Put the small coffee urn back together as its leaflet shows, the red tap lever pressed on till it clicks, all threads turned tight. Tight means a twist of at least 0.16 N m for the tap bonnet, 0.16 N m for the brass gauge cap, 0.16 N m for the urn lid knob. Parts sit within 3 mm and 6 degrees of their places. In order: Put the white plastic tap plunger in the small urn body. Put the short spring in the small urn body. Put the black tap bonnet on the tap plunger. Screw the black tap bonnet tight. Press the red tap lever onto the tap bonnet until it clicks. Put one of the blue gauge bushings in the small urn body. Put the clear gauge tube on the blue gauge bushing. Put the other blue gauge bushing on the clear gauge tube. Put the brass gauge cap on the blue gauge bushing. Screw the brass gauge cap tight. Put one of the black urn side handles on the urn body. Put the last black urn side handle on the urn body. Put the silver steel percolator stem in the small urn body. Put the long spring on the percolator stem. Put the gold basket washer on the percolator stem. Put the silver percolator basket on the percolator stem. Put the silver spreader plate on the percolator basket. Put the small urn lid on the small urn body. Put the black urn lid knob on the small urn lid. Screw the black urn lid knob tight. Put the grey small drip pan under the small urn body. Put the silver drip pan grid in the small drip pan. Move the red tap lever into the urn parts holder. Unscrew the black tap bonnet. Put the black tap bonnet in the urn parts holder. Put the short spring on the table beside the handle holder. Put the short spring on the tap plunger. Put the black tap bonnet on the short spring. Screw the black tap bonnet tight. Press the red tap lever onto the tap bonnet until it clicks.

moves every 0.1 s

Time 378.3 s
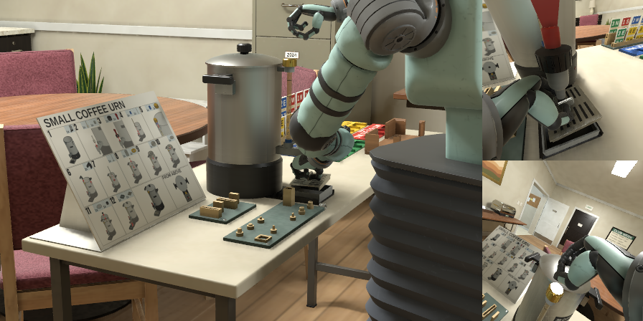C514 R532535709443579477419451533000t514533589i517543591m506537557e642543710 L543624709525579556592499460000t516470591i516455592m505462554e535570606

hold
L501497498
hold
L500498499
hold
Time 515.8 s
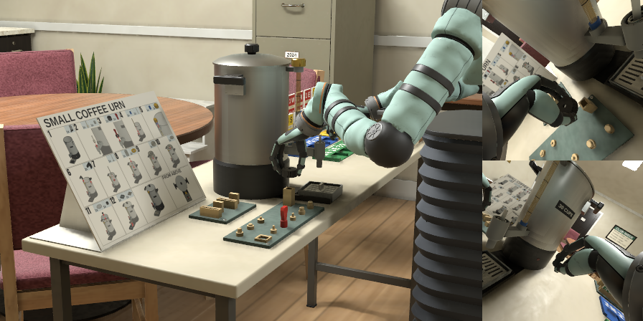C514 R561603741448584486416452526000t511537605i521540602m502541603e668568777 L530608682500600500587500450029t513483605i520441605m506440605e570577600

L524464534500492500500
L525465534500492500500
L526466535499493500500
L527470536499493500500e510502555
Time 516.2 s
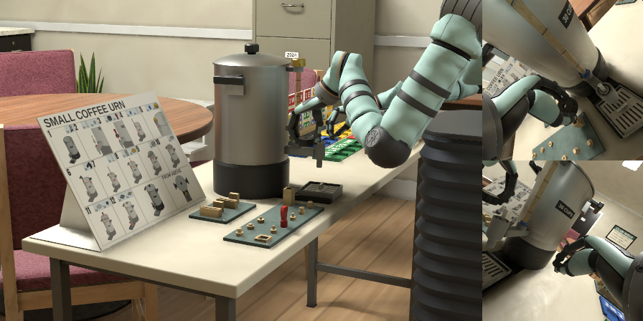C514 R561603741448584486416452526000t511537605i521540602m502541603e668568777 L541593697500600500592500461029t513483605i520441605m506440605e575582622

L527476535500494500500e506496548
L520491525500496500500e505497529
L512505513
L505506504
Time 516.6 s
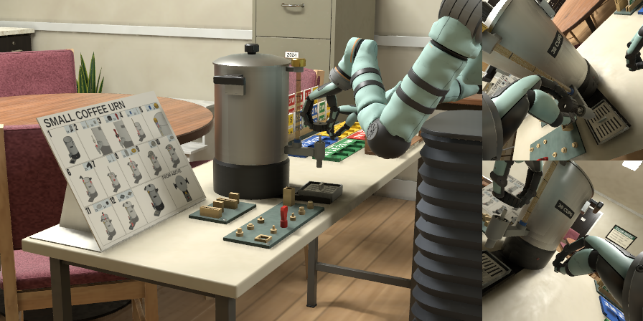C514 R562603741448584486416452526000t511537605i521540602m502541603e668568777 L549589709500600499594500467029t513483605i520441605m506440605e578581636

L501502500
hold
hold
hold
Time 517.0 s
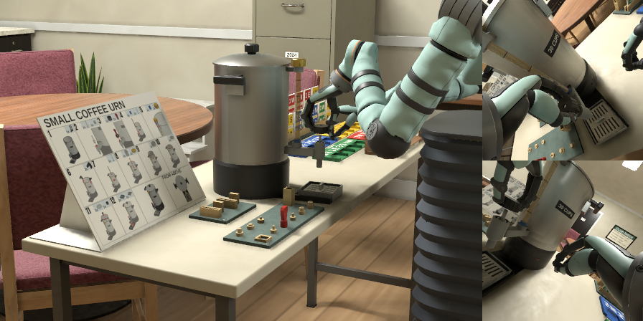C514 R561603741448584486416452526000t511537605i521540602m502541603e668568777 L550590709500600499594500467029t513483605i520441605m506440605e578581636

hold
hold
L500499497
hold
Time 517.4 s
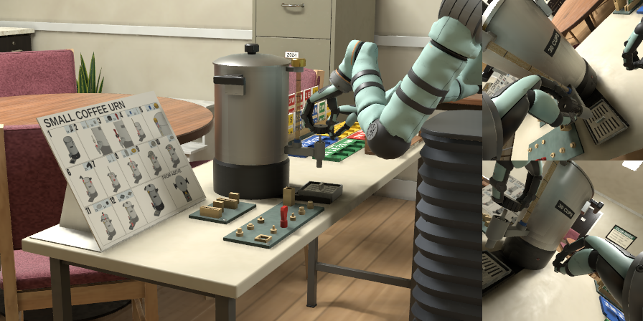C514 R561603741448584486416452526000t511537605i521540602m502541603e668568777 L550590709500600499594500467029t513483605i520441605m506440605e578581636

hold
hold
L501504500
L501510500
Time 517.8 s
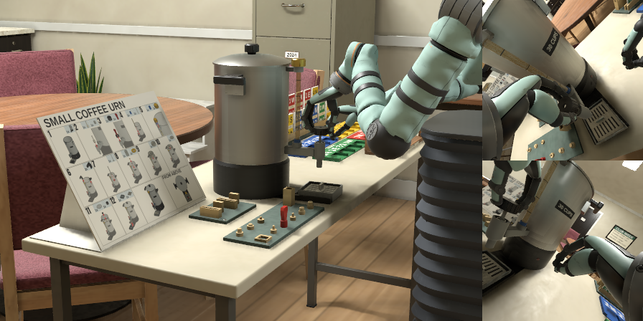C514 R561603741448584486416452526000t511537605i521540602m502541603e668568777 L550592709500600499594500467029t513483605i520441605m506440605e577581635

L500510500
L500507499
L500506499
L501506499
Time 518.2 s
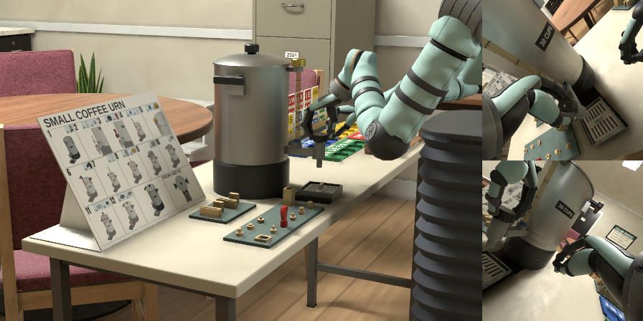C514 R561603741448584486416452526000t511537605i521540602m502541603e668568777 L549596709500600499594500467029t513483605i520441605m506440605e577581633

L501505499
L501505499
hold
hold
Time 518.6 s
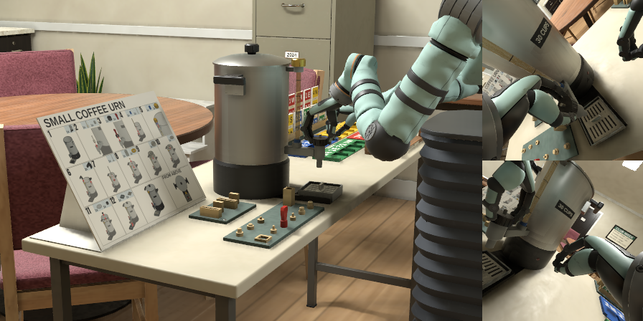C514 R561603741448584486416452526000t511537605i521540602m502541603e668568777 L549598709500600499594500467029t513482604i520441605m506440605e576581632

L501499499
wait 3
L501499499
Lt500484496i499508498
hold
hold
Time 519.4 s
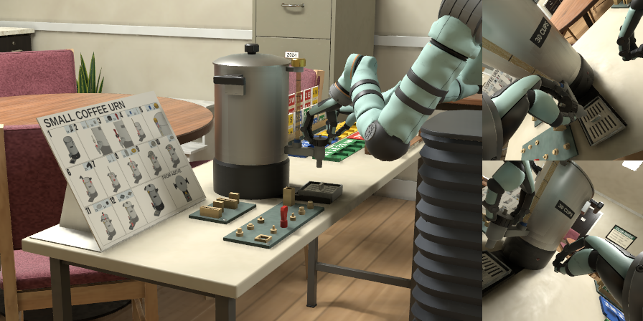C514 R561603741448584486416452526000t511537605i521540602m502541603e668568777 L549598709500600499594500467029t512482604i520441605m506440605e576581632

L501499499500523500500
L501499499500546500500e449473459
L501499498500554500500
L500499498500555499500
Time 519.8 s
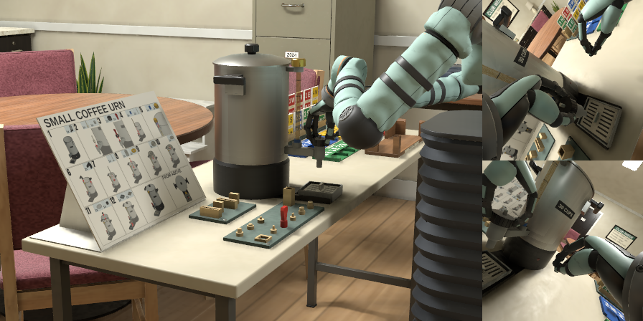C514 R561603741448584486416452526000t511537605i521540602m502541603e668568777 L550599709499600499554500416029t512482604i520441605m505440605e560572619

L500499499500555498500
L500499499501555499500
L500499499501555499500e481474501
L500499499500554499500
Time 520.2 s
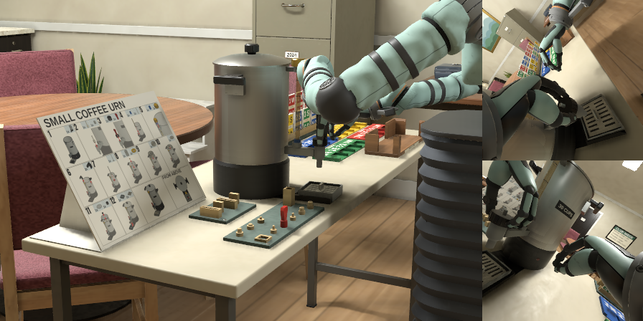C514 R561602741448584486416452526000t511537605i521540602m502541603e668568777 L550599709499600499474499404029t512483604i520442605m505440605e548558614

L499499499500554499500e489485526
L499498500500551499500t501487497i499505499m500507498
L500498500501531499500t500496500i500502500m500502500
Lt499501500i500499500m500499500
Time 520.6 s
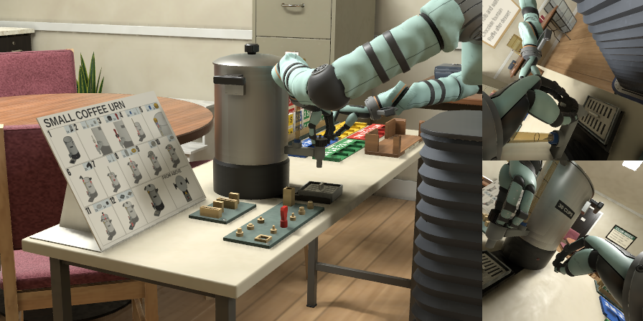C514 R561603741448584486416452526000t511537605i521540602m502541603e668568777 L550598709500600501425501433031t514484605i520441605m506440605e545553624

L501498499t498501500m500498500
L501498498500496500500t498501500i500498500m500498500
L501498499499477500500t498502500i500498500m500498500
L501499499499456500500t499504500i500496500m500496500
